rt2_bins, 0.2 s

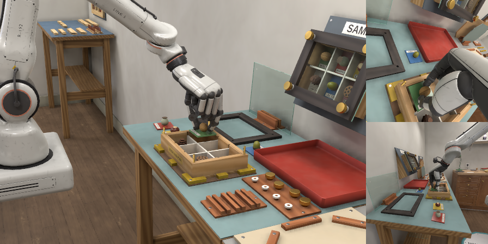R 589 -83 84, 1 0 -100, 65 -76 0, 10, tips 20 45 176, 22 89 178, 10 64 88, -14 61 80, -31 59 72. Base. Camera 19 -1267 555, 37 87 -33, 92 -39 1

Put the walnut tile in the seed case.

0 128 128 123 129 126 128 255 128 128 128 128 128 128 128 128 128 128 128 128 128 128 128 128 128 128
